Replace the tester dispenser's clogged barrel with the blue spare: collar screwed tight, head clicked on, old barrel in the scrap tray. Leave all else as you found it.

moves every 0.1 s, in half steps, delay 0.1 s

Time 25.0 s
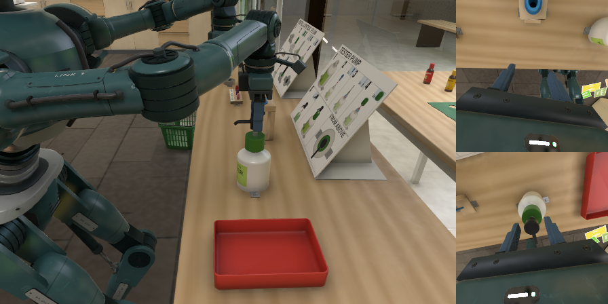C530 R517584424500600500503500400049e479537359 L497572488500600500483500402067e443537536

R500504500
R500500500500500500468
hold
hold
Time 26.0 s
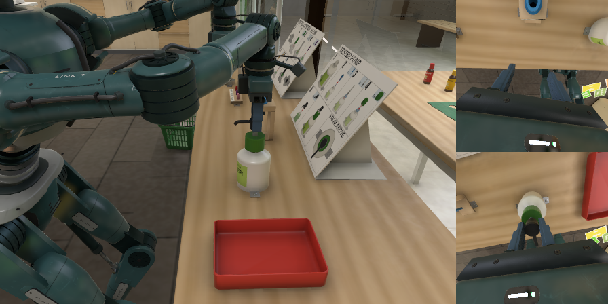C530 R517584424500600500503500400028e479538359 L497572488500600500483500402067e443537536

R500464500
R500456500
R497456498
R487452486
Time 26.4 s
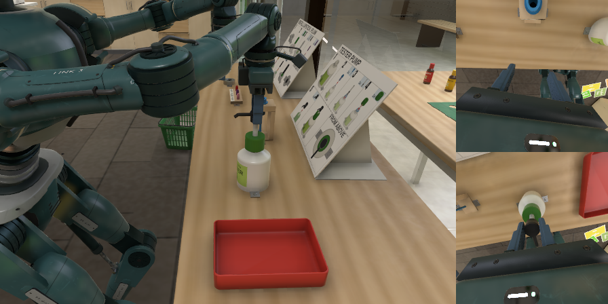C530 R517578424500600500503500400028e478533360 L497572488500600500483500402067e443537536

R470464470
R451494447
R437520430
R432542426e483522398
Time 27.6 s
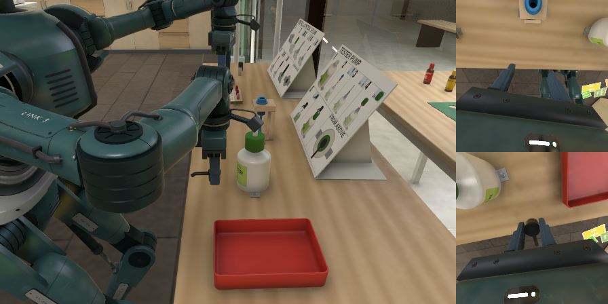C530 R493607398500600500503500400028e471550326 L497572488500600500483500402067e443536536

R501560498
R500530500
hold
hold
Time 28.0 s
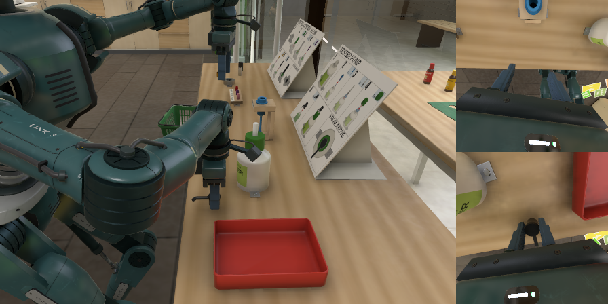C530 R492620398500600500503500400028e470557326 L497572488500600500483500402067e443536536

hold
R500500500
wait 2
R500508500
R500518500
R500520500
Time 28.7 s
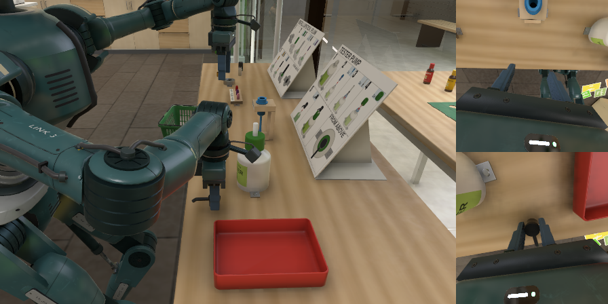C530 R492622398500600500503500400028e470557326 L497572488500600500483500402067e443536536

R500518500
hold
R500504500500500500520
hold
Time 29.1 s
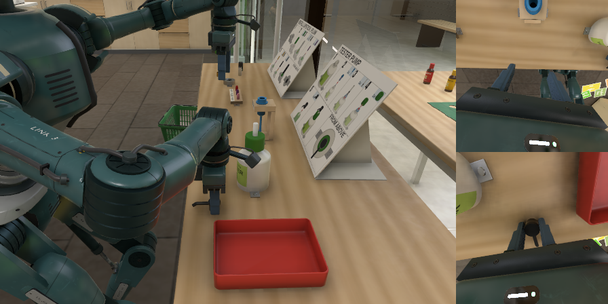C530 R492624398500600500503500400033e470559326 L497572488500600500483500402067e443536536

hold
hold
R501496498 L501500496
R501478498 L507502476500504500500
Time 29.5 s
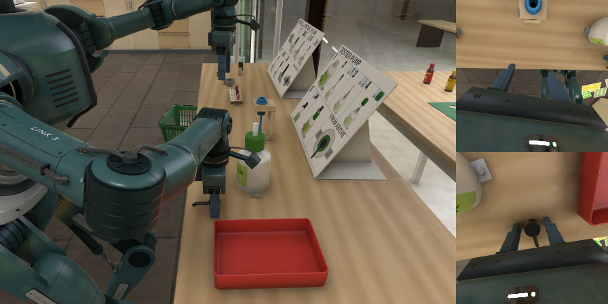C530 R492624398500600500503500400048e470559326 L497572488500600500483500402067e443536536

R500456500 L516504453500508500500
R502432494 L523504428500510500500
R504416483500500500486 L526506409500512500500
R507416461e488450468 L530506399500514500500
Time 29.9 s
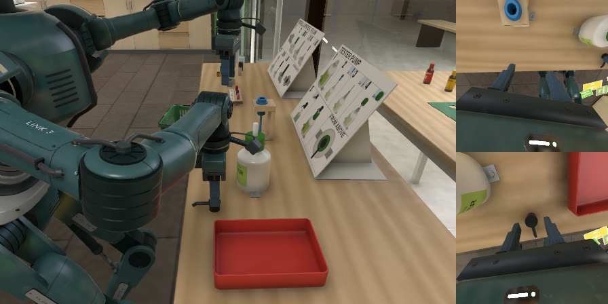C530 R493613397500600500503500400047e470555325 L501573476500600500477500403067e449536531

R511430442 L530508399500514500500
R517440426 L528508400500514500500
R518446420 L529508398498514499500
R518450418 L530508399498514499500e543490416
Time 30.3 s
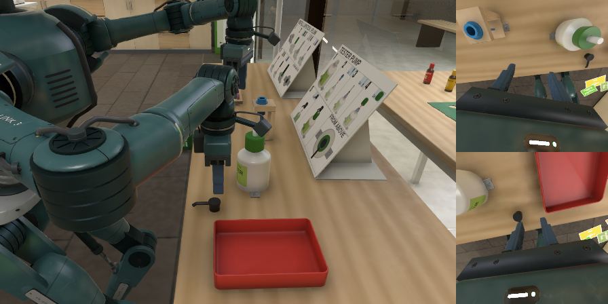C530 R496598383500600500503500400034e466546316 L507575455499600500466500406067e462535515

R518450418 L529508401500514500500
R518452420 L530506404500514500500
R518452425 L527506407498512499500
R513464439 L522506425499510497500
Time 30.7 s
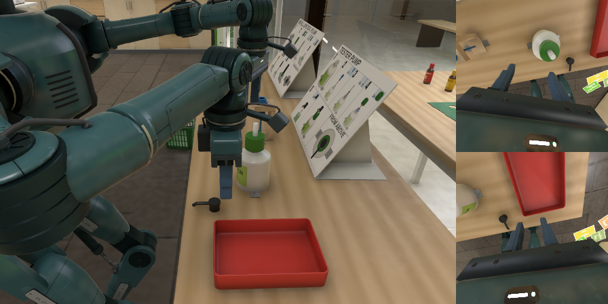C530 R499587366500600500503500400034e457542306 L514576433499600500457500410067e471534495

R511474456 L515504447499508497500
R505488479 L508502474
R502496494
L502500501500500500500
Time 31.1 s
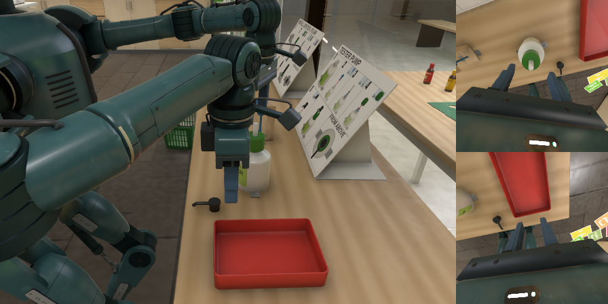C530 R501583358500600500503500400034e453540302 L516577424500600500453500412067e473534483

hold
hold
hold
L502518501
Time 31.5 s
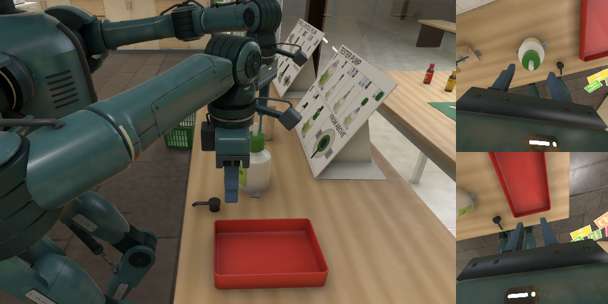C530 R501583358500600500503500400034e453540302 L516577424500600500453500412067e473534483

L503538502
L503552502
L502556501e501524506
Re498494499 L500556500e501522506
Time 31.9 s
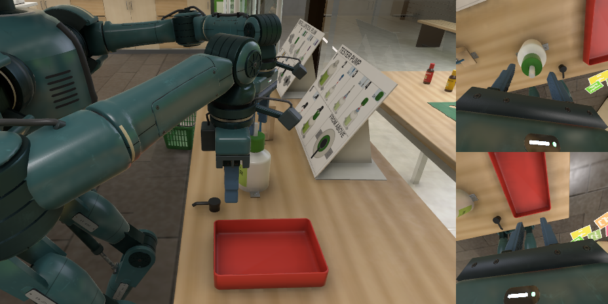C530 R501583358500600500503500400034e453540302 L517585424500600500453500412067e474538484

L500548500
L500536500
L500524500
L500512500
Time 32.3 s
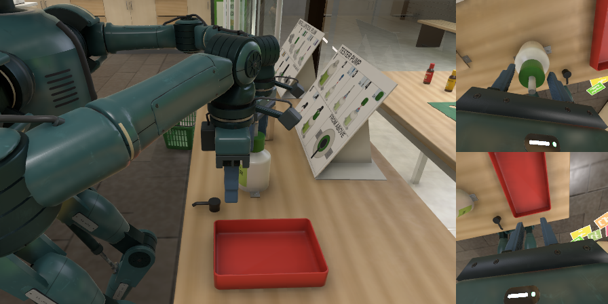C530 R501583358500600500503500400034e453539302 L517595424500600500453500412067e474543484

hold
hold
L500500500500500500470
hold
hold
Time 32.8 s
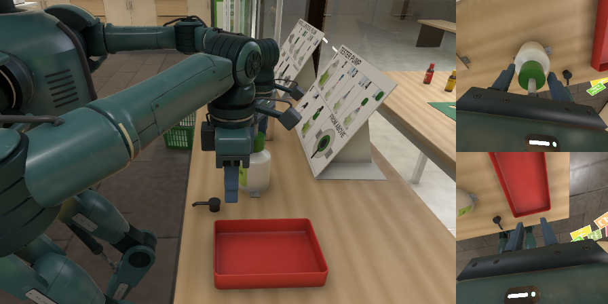C530 R501583358500600500503500400034e453539302 L517595424500600500453500412066e474543484

hold
hold
hold
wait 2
L499500502500484500500
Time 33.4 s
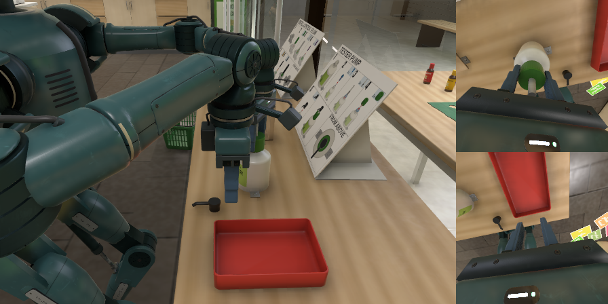C530 R501583358500600500503500400034e453539302 L517595424500600500453500412047e474543484

L497500501500464500500
L497500501500436500500
L497498501500414500500e500494500
L497498501501402498500
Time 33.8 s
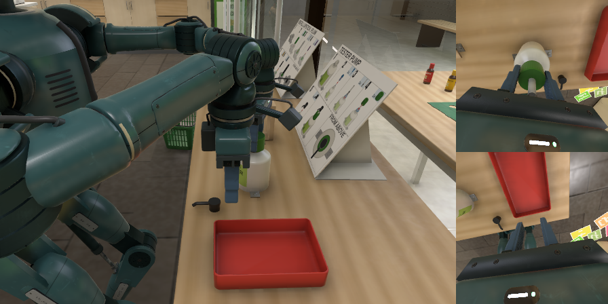C530 R501583358500600500503500400034e453539302 L517595424500600500477500403047e474544485

L497498501503400499500
L497498501502400501500
L497498501502402501500
L498498499503400499500e501494496
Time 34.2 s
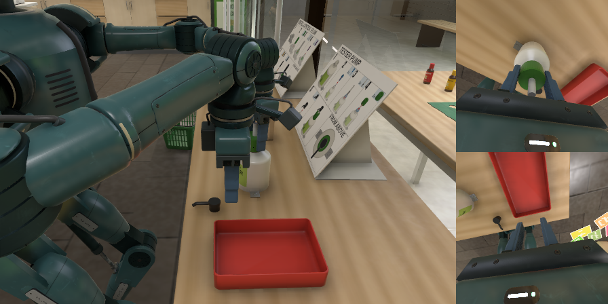C530 R501583358500600500503500400034e453539302 L517595424500600499555499417047e474544485

L498498499502402501500
L498498499502402501500
L499498497502402501500
L499498497502402501500e499498494
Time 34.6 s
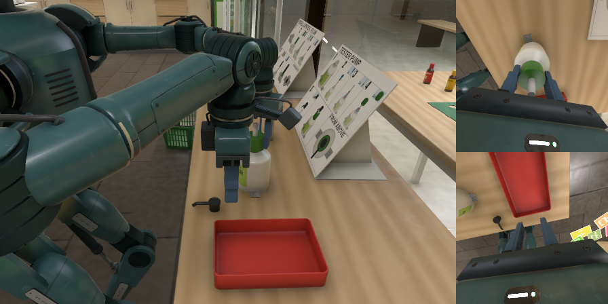C530 R501583358500600500503500400034e453539302 L517595425501600500597499475047e474544485

L499498497502408501500
L499500497502442501500
hold
R500500500
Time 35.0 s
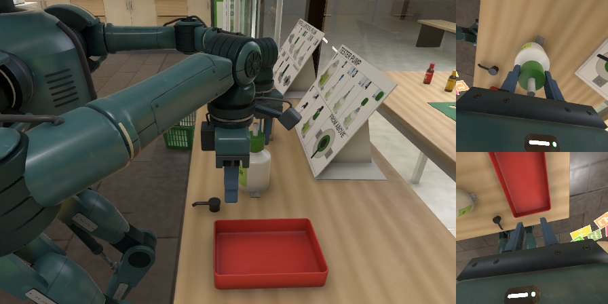C530 R501583358500600500503500400034e453539302 L517595425500600500596500527047e474544485

L502500497500500500500
hold
L500500500
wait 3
L501500498500502500513
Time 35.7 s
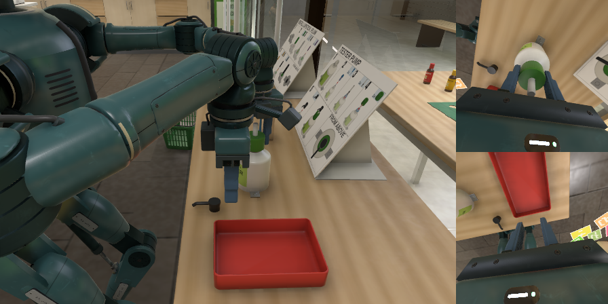C530 R501583358500600500503500400034e453539302 L517595425500600500596500528047e474544485

L501500498500510500500
L500500500499548502500
L500500500499588502500
L500500500500606500500
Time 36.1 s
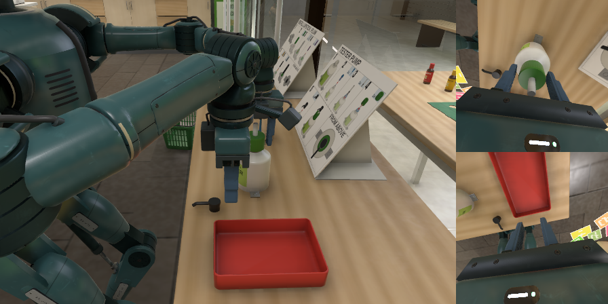C530 R501583358500600500503500400034e453539302 L517595424500600500600500494060e474544485

L500500500498608499500e502496501
L500500500499610502500
L500498500499610502500
L498500499499610502500
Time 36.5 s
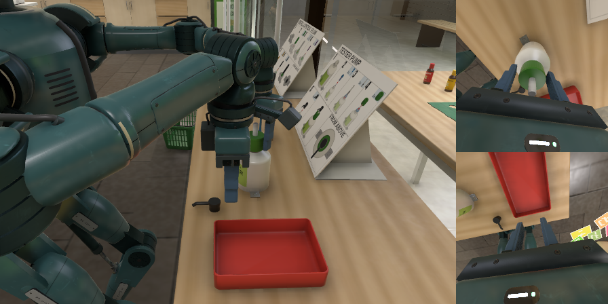C530 R501583358500600500503500400034e453539302 L517595424500600500571500430060e474544485

L500500500497610501500e502496501
L500500500497610501500
L500500500500608500500
L500500500500608500500
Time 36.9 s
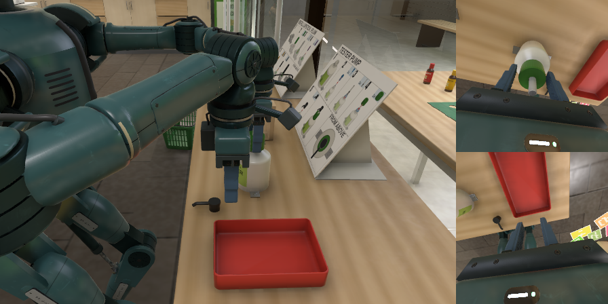C530 R501583358500600500503500400034e453539302 L517595424500600500497500400060e474544485

L500500500500610500500e502496501
L499500502499610502500
L500500500499610502500
L502500501497610501500
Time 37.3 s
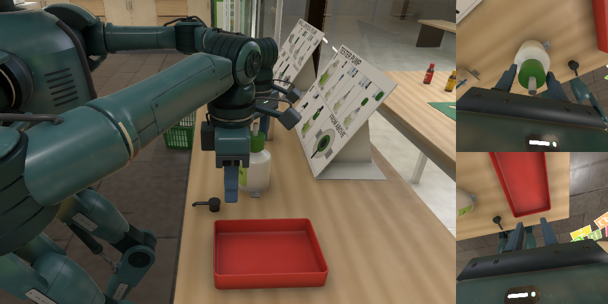C530 R501583358500600500503500400034e453539302 L516595424500600500425500434060e474544485

L500500500498610499500e502496501
L500500500500610500500
L500500500500610500500
L500500500499610502500
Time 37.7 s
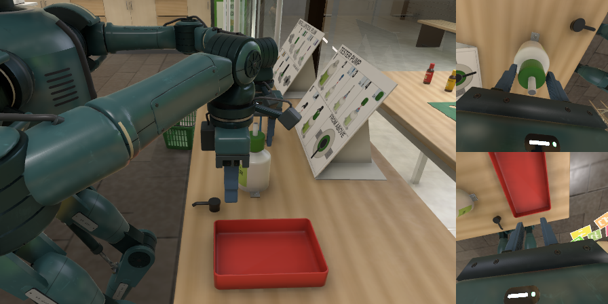C530 R501583358500600500503500400034e453539302 L517595424500600500401500510060e474544485

L500500500499610502500e502496501
L500500500497610501500
L500500500498610499500
L500500500500610500500
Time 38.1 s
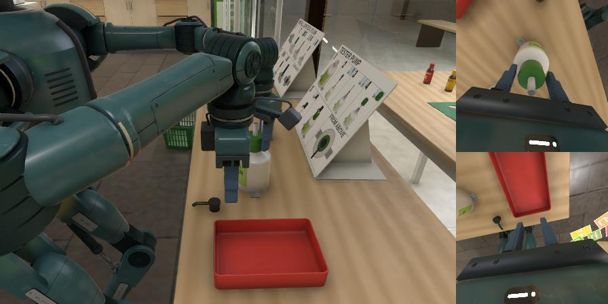C530 R501583358500600500503500400034e453539302 L517595424500600500440500580060e474544485

L500500500499610502500e501496498
L500500500499610502500
L502500501498610499500
L500500500498610499500
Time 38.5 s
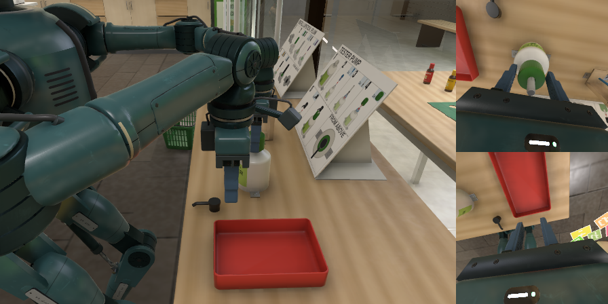C530 R501583358500600500503500400034e453539302 L517595424500600500518500598060e474544485

L500500500499600502477e500496500
L500500500499562502500
hold
hold
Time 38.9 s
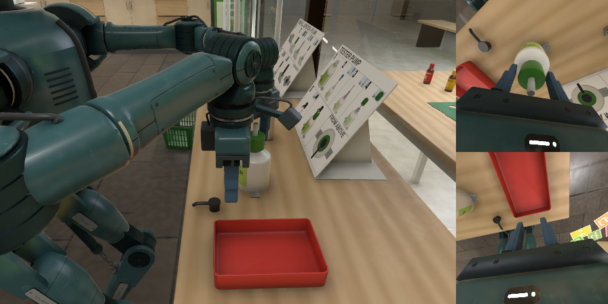C530 R501583358500600500503500400034e453539301 L517595424500600500569500572060e474544485

L500500500500492500500
L500500500501454498500
L500500500503414499500
L500500500503394499500e501498498
